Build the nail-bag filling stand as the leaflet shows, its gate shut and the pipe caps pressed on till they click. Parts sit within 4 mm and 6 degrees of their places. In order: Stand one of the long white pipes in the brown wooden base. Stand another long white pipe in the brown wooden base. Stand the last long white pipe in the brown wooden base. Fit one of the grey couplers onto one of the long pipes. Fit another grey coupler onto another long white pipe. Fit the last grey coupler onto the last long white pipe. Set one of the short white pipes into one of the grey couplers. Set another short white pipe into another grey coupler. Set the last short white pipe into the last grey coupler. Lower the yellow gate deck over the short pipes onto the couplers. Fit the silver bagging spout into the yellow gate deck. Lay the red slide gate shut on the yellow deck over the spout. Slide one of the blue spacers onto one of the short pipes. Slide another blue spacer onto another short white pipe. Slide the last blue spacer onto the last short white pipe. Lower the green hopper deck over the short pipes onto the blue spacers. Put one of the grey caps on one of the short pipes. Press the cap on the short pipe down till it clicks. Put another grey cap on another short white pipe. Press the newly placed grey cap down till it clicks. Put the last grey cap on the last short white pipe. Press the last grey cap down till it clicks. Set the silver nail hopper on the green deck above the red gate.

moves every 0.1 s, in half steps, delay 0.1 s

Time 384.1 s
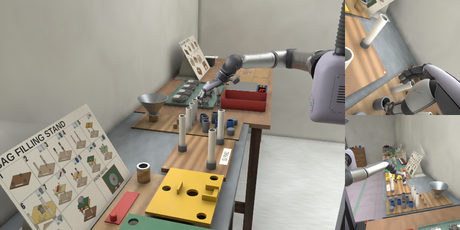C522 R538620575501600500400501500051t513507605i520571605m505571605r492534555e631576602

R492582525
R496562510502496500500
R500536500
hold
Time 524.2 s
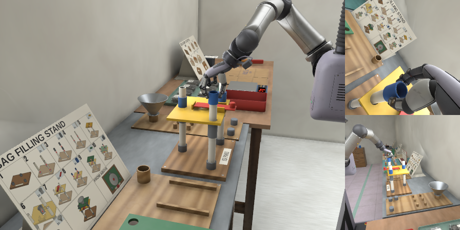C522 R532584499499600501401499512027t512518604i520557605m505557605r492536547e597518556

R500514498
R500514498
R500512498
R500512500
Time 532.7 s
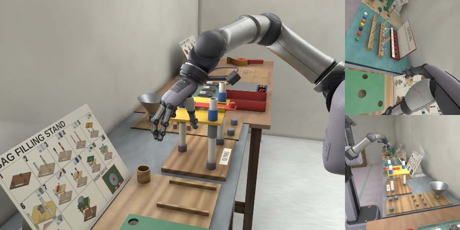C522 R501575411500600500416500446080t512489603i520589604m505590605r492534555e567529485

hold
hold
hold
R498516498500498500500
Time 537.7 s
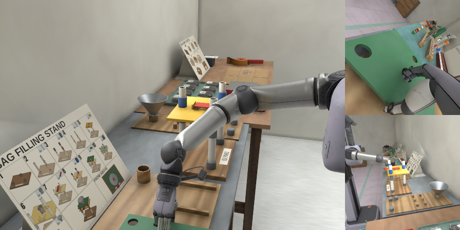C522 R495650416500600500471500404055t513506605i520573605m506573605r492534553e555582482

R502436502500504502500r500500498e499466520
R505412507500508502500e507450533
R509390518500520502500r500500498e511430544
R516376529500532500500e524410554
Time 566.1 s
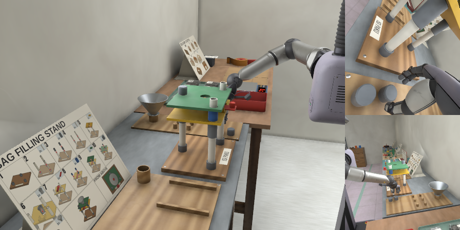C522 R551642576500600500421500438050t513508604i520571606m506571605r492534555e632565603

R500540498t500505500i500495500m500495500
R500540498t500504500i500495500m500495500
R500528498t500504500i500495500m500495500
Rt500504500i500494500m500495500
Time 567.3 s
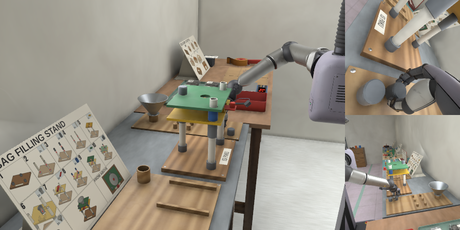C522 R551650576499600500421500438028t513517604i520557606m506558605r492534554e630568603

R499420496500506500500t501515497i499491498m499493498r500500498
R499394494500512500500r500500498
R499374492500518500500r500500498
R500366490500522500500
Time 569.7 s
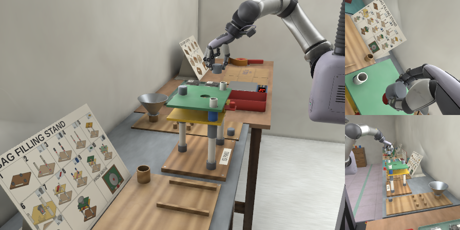C522 R536564512500600501400500507027t513518604i520557606m505557605r492536546e607517569

R486566437e453506450
R495560469e472508473
R500540490e485508492
hold
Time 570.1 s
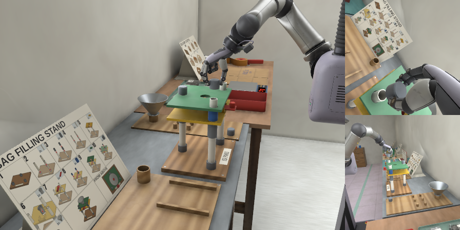C522 R533574499501600500401501512027t513518604i520557606m505557605r492536546e598516559

hold
hold
hold
R500502498502500502500
R500506498503500505500
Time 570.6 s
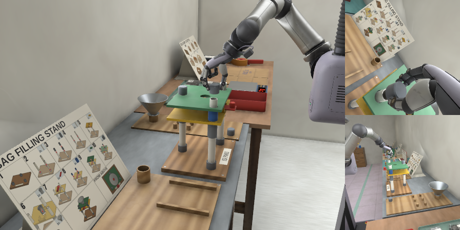C522 R533576499500600500401500512027t513518604i520557606m505557605r492536546e598517558

R500510498503500507500
R500512500
R502512500
R500512500
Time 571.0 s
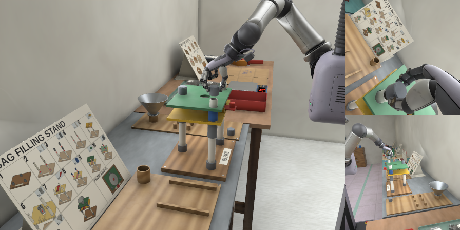C522 R532578499497600501401497512027t513518604i520557606m505557605r492536546e598517558

R500512500
R500512498
R502512498
R502512498
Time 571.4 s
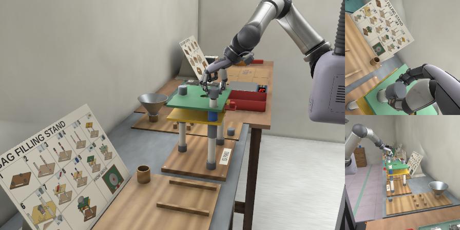C522 R532580499497600501401497512027t513518604i520557606m505557605r492536546e597517558

R500512498
R500512500
R500512500
R500512500
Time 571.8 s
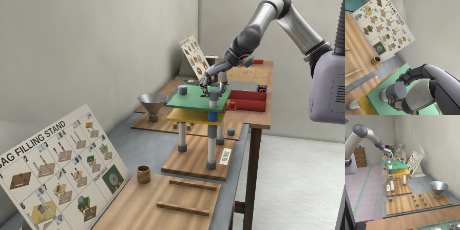C522 R532582499497600501401497512027t513518604i520557606m505557605r492536546e597517557

R500512498
R500512498
R500512498
R500512498
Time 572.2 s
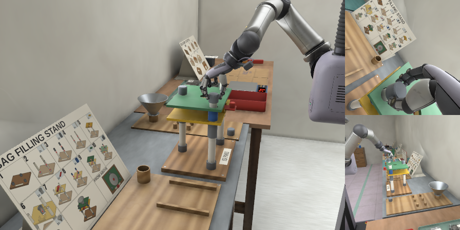C522 R532585499497600501401497512027t513518604i520557606m505557605r492536546e596518557

R502512498
R502512498
R500510498
R500506500
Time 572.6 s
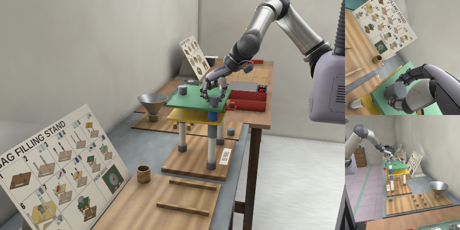C522 R533587499497600501401497512027t513518604i520557606m505557605r492536546e596518557

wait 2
R500500498
hold
R500500498t500512497i499493498m501495498
Rt500505499i499497499m500498499
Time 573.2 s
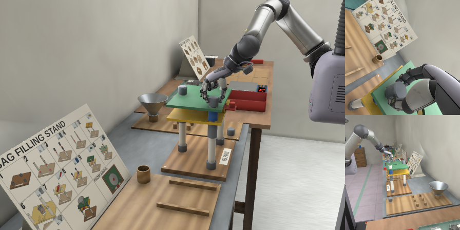C522 R532587499497600501401497512027t513518604i520557606m505557605r492536546e595518557

R500496498t500499500i500501500m500501500
R500486498500500498500t500498500i500502500m499502500e501502506
R502472500t500497500i500503500m500503500e505500509
R502464500499500496500t500496500i500504500m500504500
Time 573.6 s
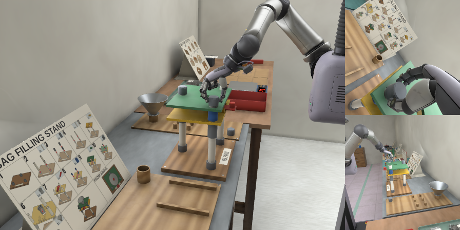C522 R532586499498600501401498512031t512515604i520559606m505559605r492536546e595518557

R504464499499500496500t501496500i500507500m500506500r500499504
R502474498t501499500
Rm500503500r500499504
R500494498r500499505
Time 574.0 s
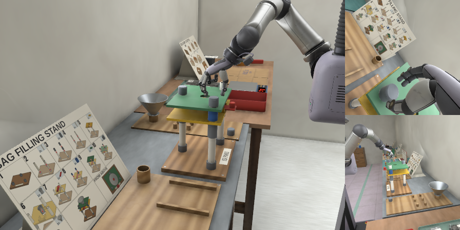C522 R533581499500600500401500512040t513512604i520565606m505565605r492535550e597518558

hold
Rr500499504
hold
hold
hold
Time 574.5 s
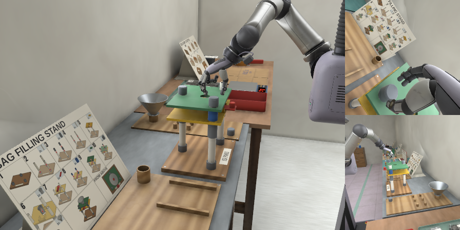C522 R533581500500600500401500512040t513513604i520566606m505566605r492533555e597517558

R500500500
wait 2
R500500498t500508500i500492500m501493500
R500500498t500512500i500487500m501488500
Rt500512500i500487500m500488500
Rt500511500i499490500m500489500
Rt500503500i499493500m500495500
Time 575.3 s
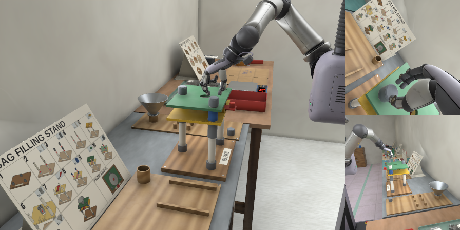C522 R533581500500600500401500512020t513523604i520555606m506555605r492533555e597518558

Rt500503500m500496500
Ri500497499m500498499
Rt500507498i500496498m500496498r500501499
R500502498t500501500i500499500m500499500r500501500
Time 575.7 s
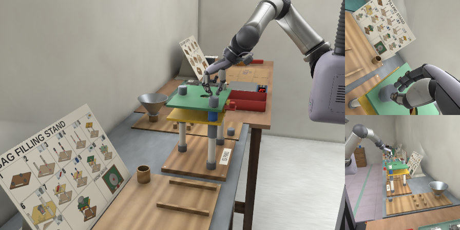C522 R533581500500600500401500512008t513528605i520548606m505549605r492533555e597518558

R500508498t500505499i500498500m500498500r500500499
R500516498t501508497i499497499m499496499r500500498
R500520498t500500501i500502500m500501500r500500501
R500522500m500502501r500500501
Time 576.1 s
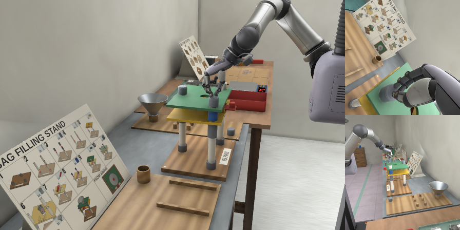C522 R533582499500600500401500512000t513534603i519545605m505546604r492534554e596518558

R498526500
R498532502t499494502i501504501
Rt499493502m500502501
R496532501t498491502
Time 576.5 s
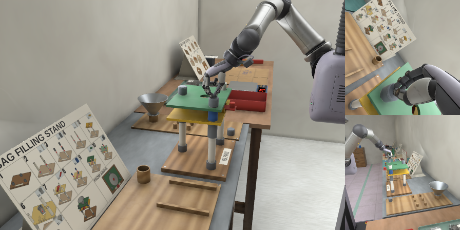C522 R533583499498600500401498512000t514536603i519546604m505547604r492534555e596518558

Rt498490502i501504501
Rt498489503i501504502m500503502
Rt498488503
R498528502t498483503i502510502m501508502
R498512502t498472501i502521501m501519501
R498490502t498460499i502533500m501531500
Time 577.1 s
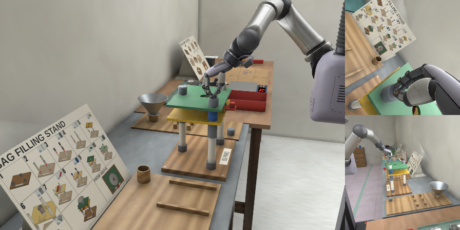C522 R533583499498600500401498512000t513535603i519546604m505547604r492534555e596518558

R500460510t499456498i501536499m500532499e514494512
R509428522t499466495i499514499m499513499e528490527
R524418552500502500500t500499500i499498500m499498500
R538430583500504500500t501514502i499491501m500492501
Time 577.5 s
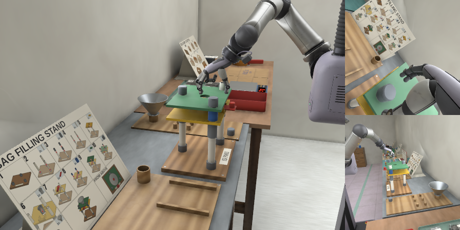C522 R532578501500600500401500512075t512492602i521580604m505579604r492534555e598517559

R544456608500506500500t501517503
R548478621500506500500t501511501e581520594
R550496623500506500500e580534596
R550508623500506500500e581548594
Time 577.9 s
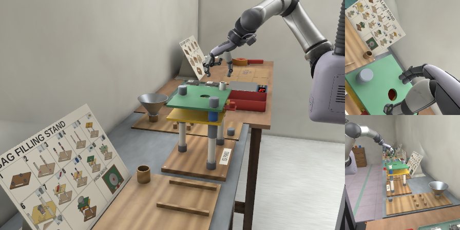C522 R539569517500600500401500515052t513506604i520571605m505571605r492534555e610517572

R548518623500506498500e584554586
R546526621500506498500e583564580
R545538616502506498500e582574573
R545548614502506500500
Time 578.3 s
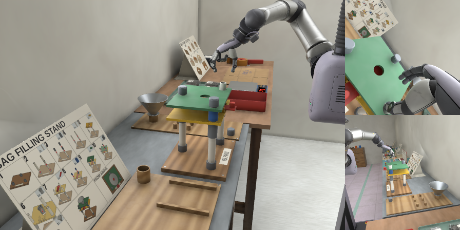C522 R547571538500600499402500518050t513508604i520571605m505571605r492534555e624526588

R542564608502506500500
R539576599500506500500
R533590586500506498500
R529600575500506498500
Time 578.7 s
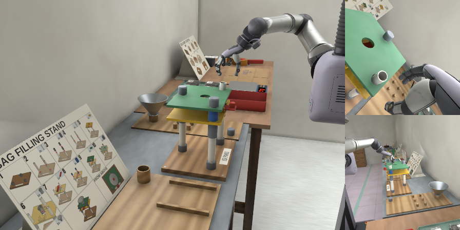C522 R554581557499600500402499521050t513508604i520571605m505571605r492534555e638541598

R525612563502506498500
R520620552502506500500
R518626539502506500500
R514628528500506500500
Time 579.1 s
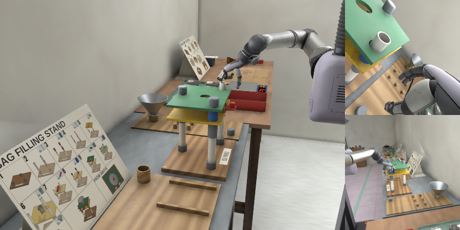C522 R559599569500600500403500525050t513508604i520571605m505571605r492534555e646556602

R515630519500506500500
R515632510500506500500
R515630504
R512622500
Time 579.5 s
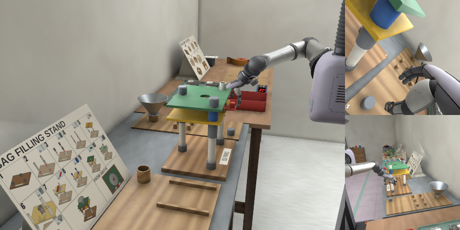C522 R561621574500600500404500528050t513508604i520571605m505571605r492534555e649564603

R509602497
R503576496
R501546496
hold
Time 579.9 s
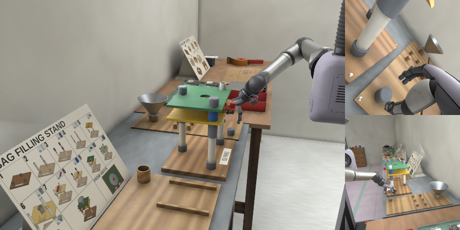C522 R563640574500600500404500529050t513508604i520571605m505571605r492534555e644564603

hold
hold
R500514498t500504500i500496500m500497500
R502528500t500505500i500495500m500495500
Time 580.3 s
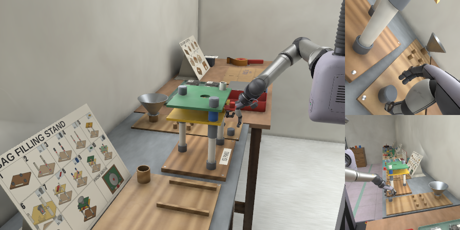C522 R563642574500600500404500529050t513508604i520571605m505571605r492534555e642564603

R502540500t500505500i500495500m500495500
R500538500t500504500i500495500m500495500
R500526498t500504500i500495500m500495500
Ri500495500m500495500
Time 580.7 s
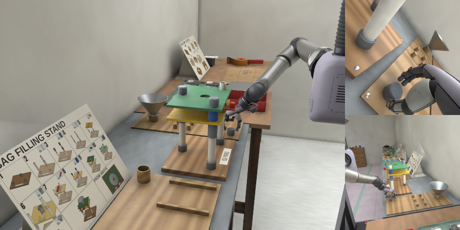C522 R563648574500600500404500529039t513514604i520565605m505565605r492534555e639564604

Rt499503500i500495500m500495500
Rt499503500i500495500m500495500
Rt500504500i500495500m500495500
Rt500499500i501500500m499500500
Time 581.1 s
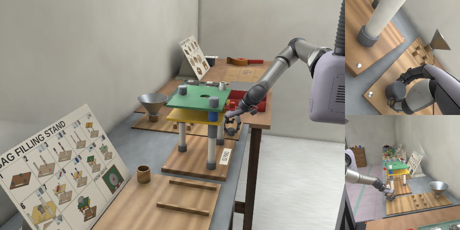C522 R563650574500600500404500529030t512516604i520560605m505559605r492534555e638564604

R498500498t501505499i500498499m500499499
R498496498t501511498i499496499m500496498r500500498
R498478498t501515497i499494499m500494498
R498454498r500500497
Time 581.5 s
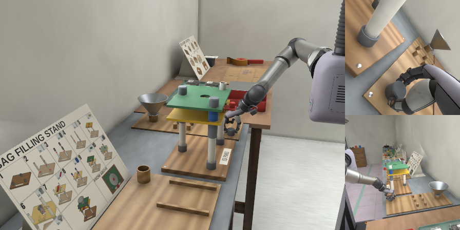C522 R563650574500600500404500529028t513517604i520559605m505558605r492534555e637564604

R496420499500498500500i499492498m500493498
R492392499500496500500i499491498r500500498
R487372494500494500500r500500498
R481364489500492500500t501513497i499492498r500500498
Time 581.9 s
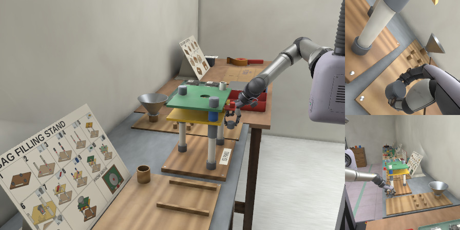C522 R563639574500600500404500528027t513518604i520559605m505557605r492534552e644564603

R478362482500490498500
R477362476500490498500r500500498
R479362468500490500500e483456495
R478364460500492500500e475444494
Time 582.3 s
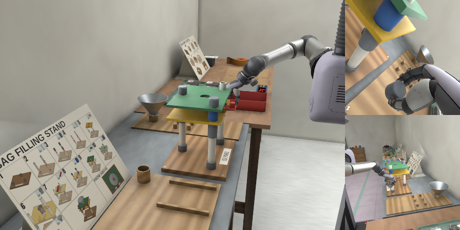C522 R559616572500600500403500523027t512518604i520558605m505557605r492534550e647561603

R479368452500492500500r500501499
R476372444500492500500
R475374437500490500500
R472378433500490500500t502514497r500501499
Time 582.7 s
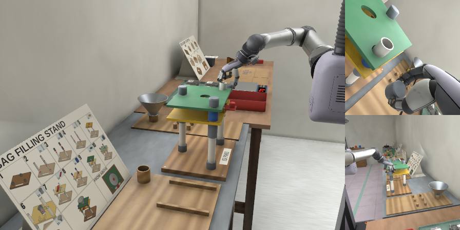C522 R556594565500600500402500519027t512518604i520558605m505557605r492535548e643550601

R470386431500492500500
R468400430500492500500
R469440437
R474480447
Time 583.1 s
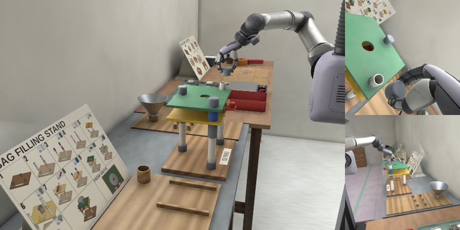C522 R551574554500600500401500514027t513518604i520558605m505557605r492536547e635535595

R483522467e471492491
R490540484
R497536493
hold
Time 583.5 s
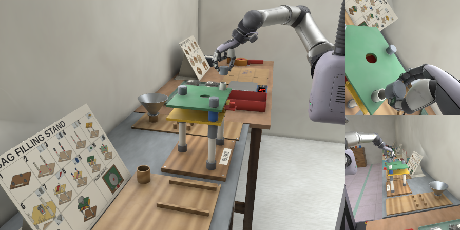C522 R547574547500600500401500512027t513518604i520558605m505557605r492536547e630531592

hold
hold
hold
hold
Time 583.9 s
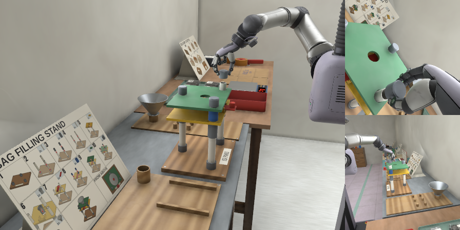C522 R547577547500600500401500512027t513518604i520558605m505557605r492536547e629531592

R500502500498500502500
R502506500495500503500
R502510500
R502512500
R500512498
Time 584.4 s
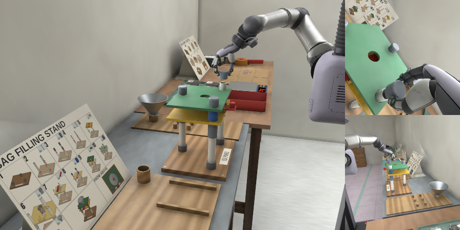C522 R548578547499600498401499512027t513518604i520558605m505557605r492536547e630532593

R498514498t501514497m500495499
R498514498
R500514498
R500514498
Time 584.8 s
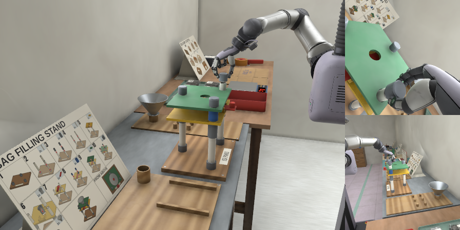C522 R547580548499600498401499512027t513518604i520558605m505557605r492536547e630533594

R500512498
R500512498
R500514498
R500514498
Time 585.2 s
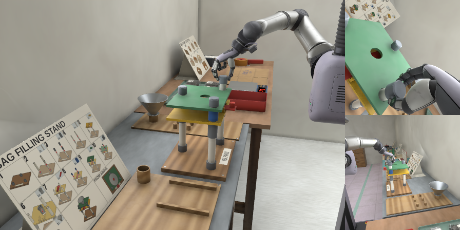C522 R547582548499600498401499512027t513518604i520558605m505557605r492536547e630534594

R500514498
R500514498
R501514496
R501514496
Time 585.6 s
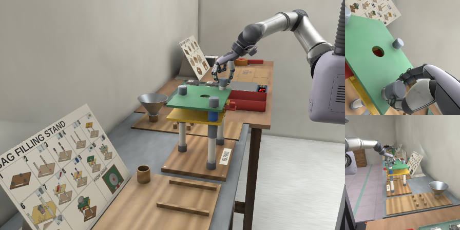C522 R548585548499600498401499512027t513518604i520558605m505557605r492536547e629534594

R500512498
R498510498
hold
hold
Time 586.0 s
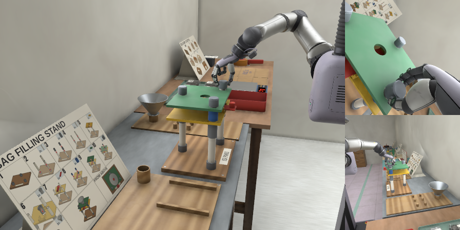C522 R548587548499600498401499512027t513518604i520558605m505557605r492536547e629535595

R500500498
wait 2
Rt501508499i499496499m500497499
R500496498t500501500i500499500m500499500
R501484496t500499500i500501500m500501500
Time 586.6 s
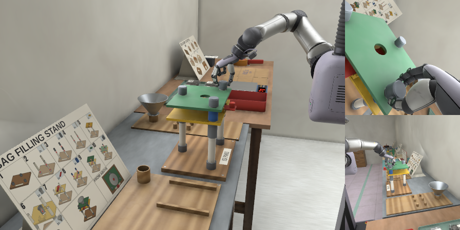C522 R548587548499600498401499512027t513518604i520559605m505557605r492536547e629535594

R501472496502500498500t500498500i500503500m500503500
R501464494t500497500i500504500m500504500
R499462494504500499500t500495500i500505500m500507500r500499502
R499474494t500497500i500504500r500499504
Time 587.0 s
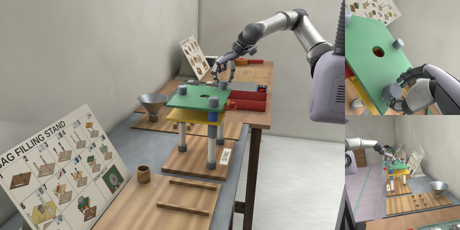C522 R548583547499600499401499512034t513515604i520562605m505561605r492536547e629533594

Rt500499500r500498505
R500496498r500499505
Rr500499504
hold
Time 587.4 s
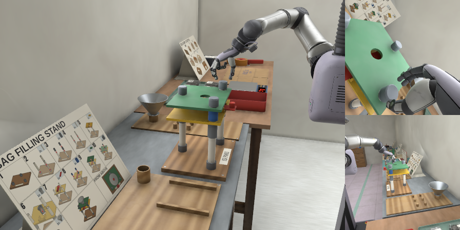C522 R548581547499600500401499512040t513513604i520565605m505566605r492534553e629532593

Rr500500502
Rt500509500i500491500m500491500
Rt500512500i500488500m500488500
Rt500512500i500488500m500488500
Rt500511500m500492500
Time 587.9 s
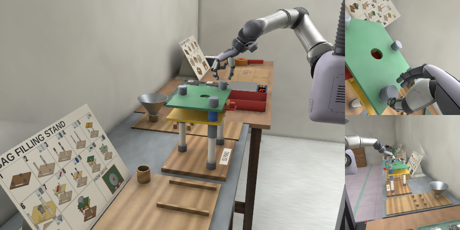C522 R548581547499600500401499512027t513519605i520558606m505559606r492534556e629532593

Rt500503500i499494500m500494500
Rt500504500m500495500
Rt500503499m500498499
Rt501508498i500496499m500496498r500500498
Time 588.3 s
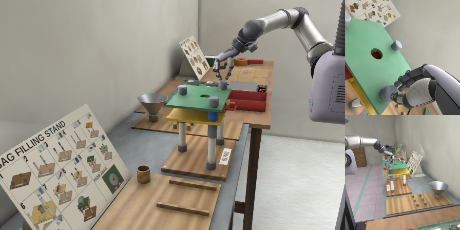C522 R548581547499600500401499512009t513528605i520550606m505550606r492534556e629532593

R500502498t500502499i500498499m500498499r499500500
R500508498t500505499i500497499m500497499r500500499
R500516498t500508497i499496498m500496498r500500498
R500520498t501510496i499495498m499495498
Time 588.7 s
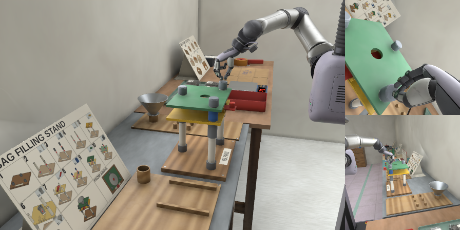C522 R548581547499600500401500512001t513533603i520546605m505546604r491534555e629532593

R498522498t500495502i501503501m500503502r500500501
R496524497i501504502
R498528498i501505503
R498528500t499492503i501506503m500504502r500500501
